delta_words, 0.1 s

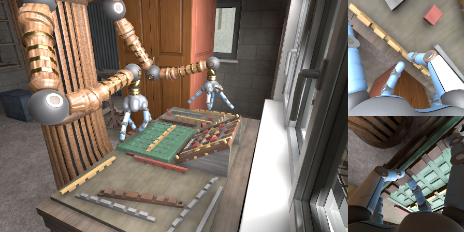R -193 456 960, 0 100 0, 91 0 -42, 17, tips 0 -18 178, 123 0 173, 0 19 178, -120 0 175. L 238 467 1301, 0 100 0, -39 0 -92, 16, tips 0 18 179, 144 0 160, 0 -18 178, -146 0 157. Base. Camera 531, 0 38 93, 100 1 0

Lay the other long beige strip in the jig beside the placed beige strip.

R right 1 tipaway 1 close 15t500524484i493500504m500465475r504500502 L down 2 close 1i503500497m500500500r500500499 B500500500
